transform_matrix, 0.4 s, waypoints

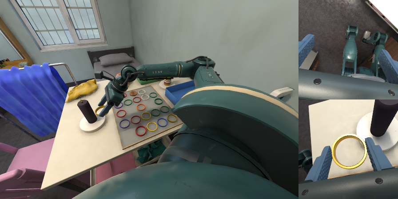R 450 -164 165, 31 63 -71, 90 -44 0, 57. L 351 225 344, 0 0 -100, 0 -100 0, 110. Base. Head -50 41. Camera 84 -64 490, 49 -58 -65, -76 -65 0
right matrix: 0.308 0.898 0.313 0.450 0.636 -0.440 0.635 -0.164 0.708 0.004 -0.706 0.165; gripper: 0.057
left matrix: 1.000 0.000 0.000 0.351 0.000 -1.000 0.001 0.225 0.000 -0.001 -1.000 0.344; gripper: 0.110
base: 0.000 0.000 0.000
head: -0.867 0.711

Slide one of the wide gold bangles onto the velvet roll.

right matrix: 0.441 0.778 0.447 0.547 0.548 -0.628 0.552 -0.133 0.711 0.002 -0.703 0.204; gripper: 0.051
left matrix: 1.000 0.000 0.000 0.351 0.000 -1.000 0.000 0.225 0.000 0.000 -1.000 0.343
